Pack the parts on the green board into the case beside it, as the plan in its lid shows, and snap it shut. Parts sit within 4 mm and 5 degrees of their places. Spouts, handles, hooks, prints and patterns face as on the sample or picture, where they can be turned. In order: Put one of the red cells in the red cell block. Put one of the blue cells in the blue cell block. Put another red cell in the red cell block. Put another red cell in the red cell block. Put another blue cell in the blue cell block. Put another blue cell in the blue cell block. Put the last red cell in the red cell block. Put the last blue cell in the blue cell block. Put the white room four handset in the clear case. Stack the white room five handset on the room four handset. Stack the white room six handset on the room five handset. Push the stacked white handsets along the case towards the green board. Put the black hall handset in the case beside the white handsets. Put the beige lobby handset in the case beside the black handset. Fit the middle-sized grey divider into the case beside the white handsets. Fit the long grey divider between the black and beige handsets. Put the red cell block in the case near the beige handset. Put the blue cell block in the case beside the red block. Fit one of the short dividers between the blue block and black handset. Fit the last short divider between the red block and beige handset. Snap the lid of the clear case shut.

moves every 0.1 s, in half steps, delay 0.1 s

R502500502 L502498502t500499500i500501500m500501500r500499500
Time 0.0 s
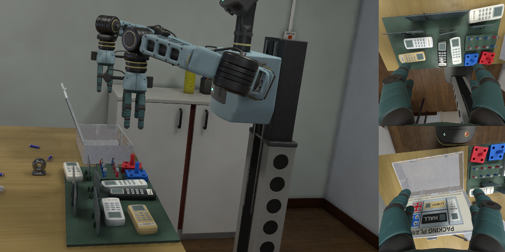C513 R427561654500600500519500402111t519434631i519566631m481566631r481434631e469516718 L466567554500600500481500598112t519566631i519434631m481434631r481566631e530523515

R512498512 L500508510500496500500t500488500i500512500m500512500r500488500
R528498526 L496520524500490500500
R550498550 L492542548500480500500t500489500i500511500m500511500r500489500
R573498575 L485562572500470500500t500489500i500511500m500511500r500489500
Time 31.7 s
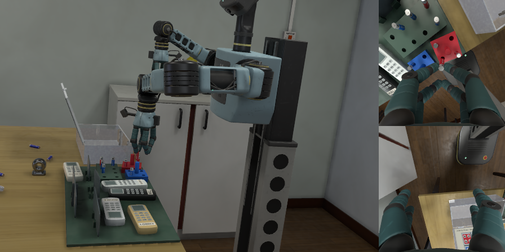C513 R473561730500600500519500402111t519434631i519566631m481566631r481434631e533539763 L471606609500600500533500595005t519510631i519489632m481494630r481506630e497534539

L504514498
hold
hold
hold
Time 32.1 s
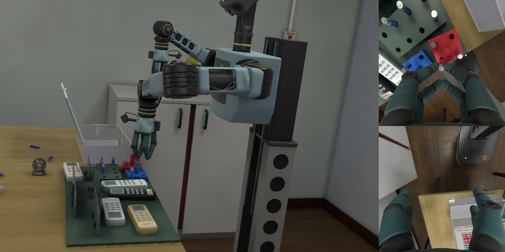C513 R473561730500600500519500402111t519434631i519566631m481566631r481434631e533539763 L472609609500600500533500595005t519510631i519489632m481494630r481506630e497535539

hold
L502500498
L502502498
L502506498
L502508498
L502510498
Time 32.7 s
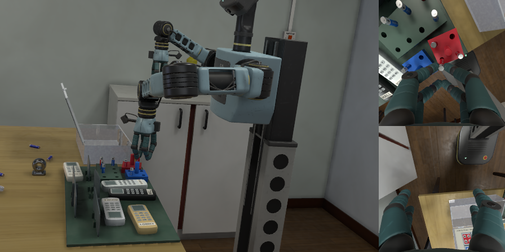C513 R473561730500600500519500402111t519434631i519566631m481566631r481434631e533539763 L472610609500600500533500595005t519510631i519489632m481494630r481506630e497535539

L502512498
L502514498
L502516498
L502516498
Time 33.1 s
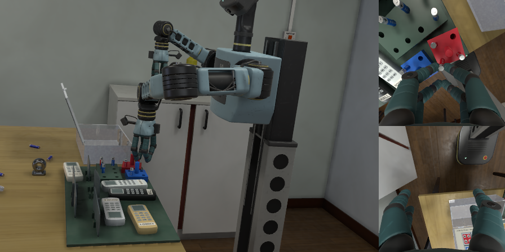C513 R473561730500600500519500402111t519434631i519566631m481566631r481434631e533539763 L472612609500600500533500595005t519510631i519489632m481494630r481506630e497536539

L502516498
L502516498
hold
hold
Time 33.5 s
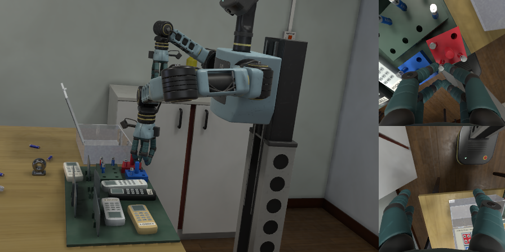C513 R473561730500600500519500402111t519434631i519566631m481566631r481434631e533539763 L472615608500600500533500595005t519510631i519489632m481494630r481506630e497537539

hold
hold
L502502500t500492497i500515494m500509496r500491496
Lt500497499i500506498m500504499r500496499
Lt500501500i500499500m500499500r500501500
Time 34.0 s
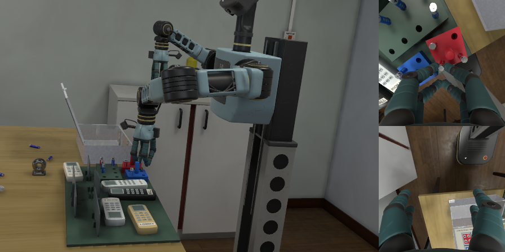C513 R473561730500600500519500402111t519434631i519566631m481566631r481434631e533539763 L472615609500600500533500595005t519510632i519488632m481494631r481506630e497538540

L502496498t500503500i500497500m500497500r500503500
L502478498t500504500i500495500m500496500r500505500
L500460498t500507499i500494499m500492500r500508500
L492442496t500504499i500497499
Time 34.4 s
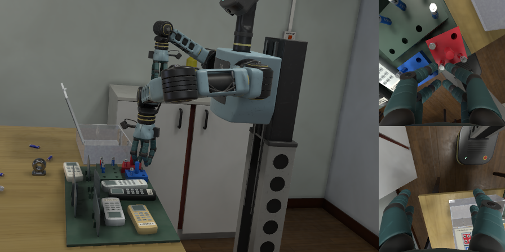C513 R473561730500600500519500402111t519434631i519566631m481566631r481434631e533539763 L472613608500600500533500595015t519515632i519484632m481490631r481511631e497537539

L480434494i500499499m500494500r500505500
L452444486500492500500
L420458479500484500500
L394478473500478500500i500501500
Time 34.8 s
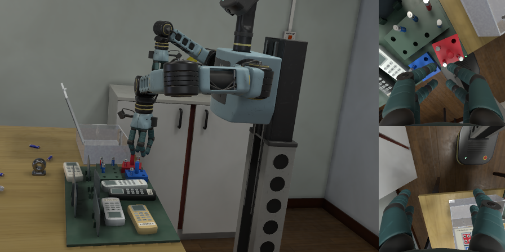C513 R473561730500600500519500402111t519434631i519566631m481566631r481434631e533539763 L466604607500600500530500595018t519517631i519483631m481484631r481516631e497533539

L380492469500476502500
L390506471500478502500
L408520475500482502500
L436532481
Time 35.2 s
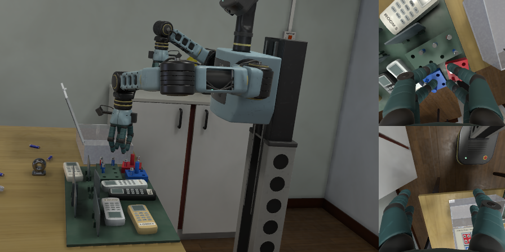C513 R473561730500600500519500402111t519434631i519566631m481566631r481434631e533539763 L449604603501600500518500598017t519517631i519484631m481484631r481516631e495534543

L460540488
L480534494
L492522496
hold
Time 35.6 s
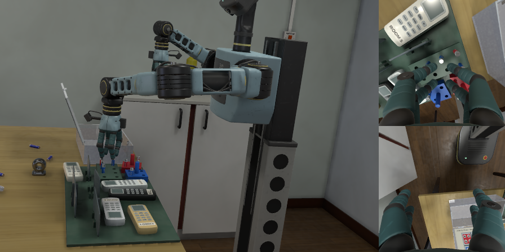C513 R473561730500600500519500402111t519434631i519566631m481566631r481434631e533539763 L444609602500600500516500599017t519517631i519484631m481484631r481516631e493537546

hold
hold
hold
L502512500
L502526500500498500500
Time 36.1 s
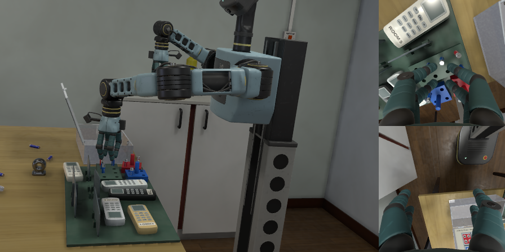C513 R473561730500600500519500402111t519434631i519566631m481566631r481434631e533539763 L443610602500600500516500599017t519517631i519484631m481484631r481516631e493537546

L502536500
L502538498
L502528498
hold
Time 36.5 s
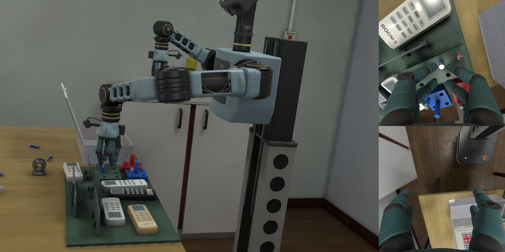C513 R473561730500600500519500402111t519434631i519566631m481566631r481434631e533539763 L443615602500600500515500599017t519517631i519484631m481484631r481516631e493540547

hold
hold
hold
Lt500496500i500506500m500504500r500496500
hold
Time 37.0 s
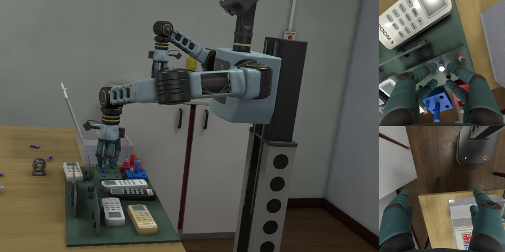C513 R473561730500600500519500402111t519434631i519566631m481566631r481434631e533539763 L443616602500600500515500599015t519516631i519485631m481484631r481515631e493540547

Lt500496500m500504500r500496500
Lt500496500i500506499m500505500r500496500
Lt500501500i500501499r500496500
Lt500501500m500505500r500496500
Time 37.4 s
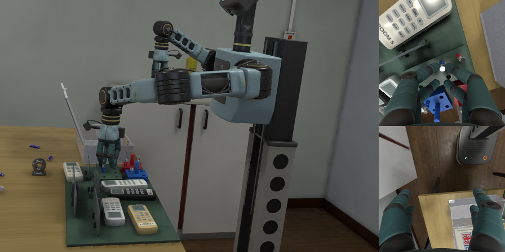C513 R473561730500600500519500402111t519434631i519566631m481566631r481434631e533539763 L443616602500600500515500599008t519513631i519489631m481490631r481510631e493540547

Lm500505500r500496500
Lm500505500r500496500
Lm500502500r500498500
Lt500496499i500505498m500504498r500496498
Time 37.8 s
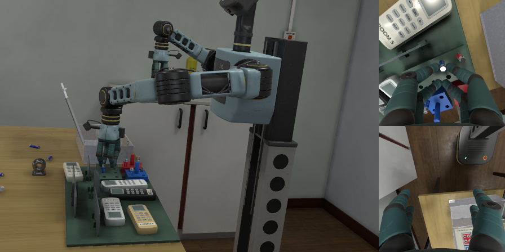C513 R473561730500600500519500402111t519434631i519566631m481566631r481434631e533539763 L443616602500600500515500599009t519514631i519489631m481493631r481508631e493540547

Lt500493497i500510496m500509495r500491495
Lt500491497i500513495m500512494r500488494
L502494498m500511494
L502474498e498480500
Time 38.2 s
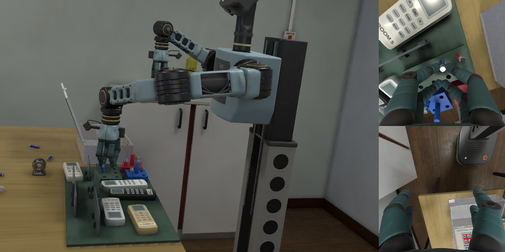C513 R473561730500600500519500402111t519434631i519566631m481566631r481434631e533539763 L443616602500600500515500599005t519512631i519490630m481495630r481506630e493540547

L504446498
L516410496t500493497
L534386490500498500500
L570386483500486500500
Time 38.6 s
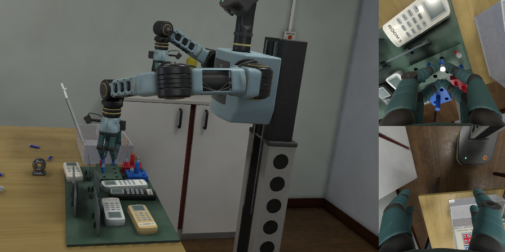C513 R473561730500600500519500402111t519434631i519566631m481566631r481434631e533539763 L445606601499600500515500599005t519512631i519490631m481495630r481506630e494534544

L606406473500470500500
L634442465500456498500
L648476461500448498500
L634508465500454496500
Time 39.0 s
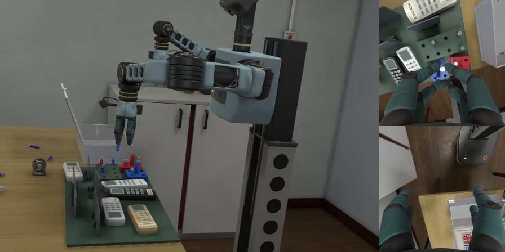C513 R473561730500600500519500402111t519434631i519566631m481566631r481434631e533539763 L462594597499600500497500600005t519512630i519490631m481495630r481506630e503528533

L612530471498464496500
L584550479498478496500
L562564485
L540570490500494498500
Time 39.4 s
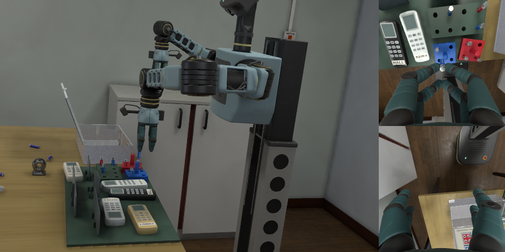C513 R473561730500600500519500402111t519434631i519566631m481566631r481434631e533539763 L476600593500600500482500598005t519512630i519490631m481495630r481506630e510531526

L524566494e500526498
L514548496e498514500
hold
L504512500
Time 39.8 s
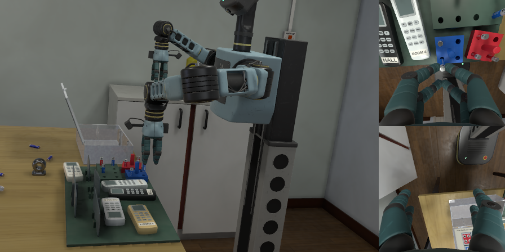C513 R473561730500600500519500402111t519434631i519566631m481566631r481434631e533539763 L479609593500600500481500598005t519512630i519490631m481495630r481506630e510534526

hold
hold
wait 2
L502502498
L502504498
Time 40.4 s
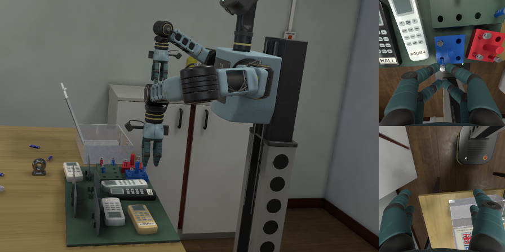C513 R473561730500600500519500402111t519434631i519566631m481566631r481434631e533539763 L479609593500600500481500598005t519512630i519490631m481495630r481506630e510534526

L502508498
L502508498
L502510498
L502512500
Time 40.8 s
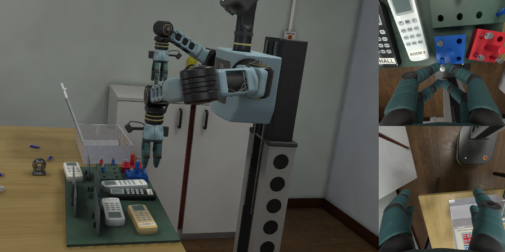C513 R473561730500600500519500402111t519434631i519566631m481566631r481434631e533539763 L479611593500600500481500598005t519512630i519490631m481495630r481506630e510535526

L502514500
L502516500
L502516498
L502516498
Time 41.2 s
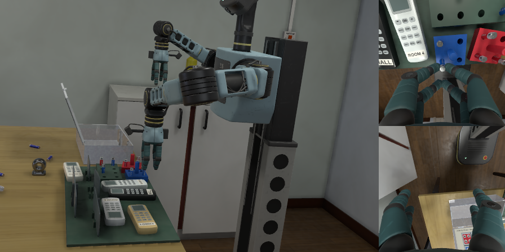C513 R473561730500600500519500402111t519434631i519566631m481566631r481434631e533539763 L479613593500600500481500598005t519512630i519490631m481495630r481506630e509536526

L502516498i500513495
hold
hold
hold
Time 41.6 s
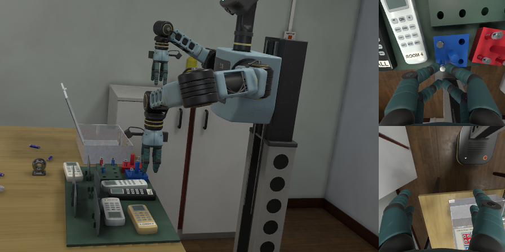C513 R473561730500600500519500402111t519434631i519566631m481566631r481434631e533539763 L479615593500600500481500598005t519512631i519490631m481495630r481506630e509537526

hold
L502502500t500494498i500511495m500509496r500491496
Lt500498499i500505498m500504498r500496498
Lt500501500i500499500m500499500r500501500
L502496498t500503500i500497500m500497500r500503500
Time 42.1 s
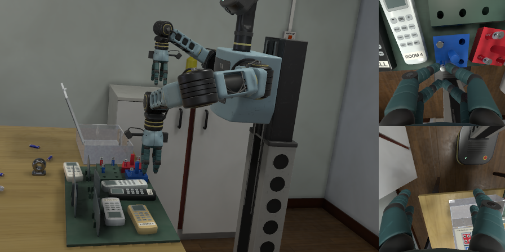C513 R473561730500600500519500402111t519434631i519566631m481566631r481434631e533539763 L479615593500600500481500598007t519513631i519490631m481494630r481507630e509537526

L502478498t500504500i500495500m500496500r500505500
L500456498m500496500
L490440500t500501500i500496500m500493500r500506500
L474434500m500494500r500505500
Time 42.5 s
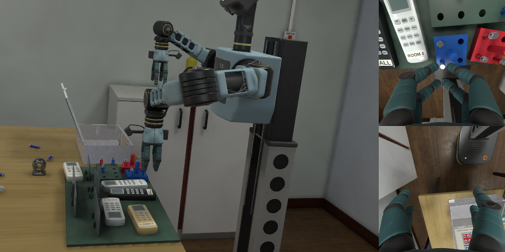C513 R473561730500600500519500402111t519434631i519566631m481566631r481434631e533539763 L479611593500600500481500598015t519517631i519485631m481489631r481512630e510535526

L440444502m500495500
L406462503
L378478505r500502500
L364492505
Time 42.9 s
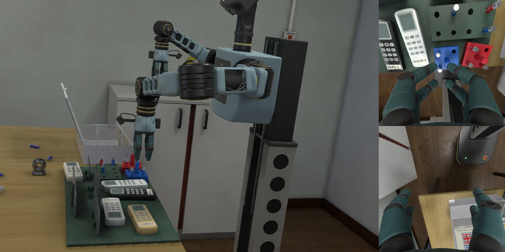C513 R473561730500600500519500402111t519434631i519566631m481566631r481434631e533539763 L467604593501600500481500598016t519516631i519484631m481484631r481516630e506532529

L372504505502502502500
L392516503e456510552
L422530501
L450540500
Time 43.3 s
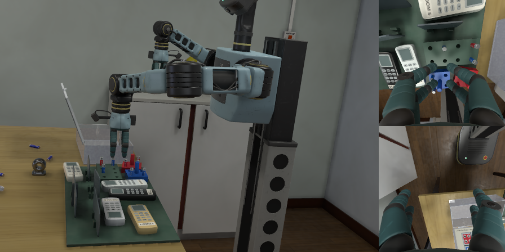C513 R473561730500600500519500402111t519434631i519566631m481566631r481434631e533539763 L449605594501600500481500598016t519516631i519484631m481484631r481517630e499534537

L474534500
hold
hold
hold
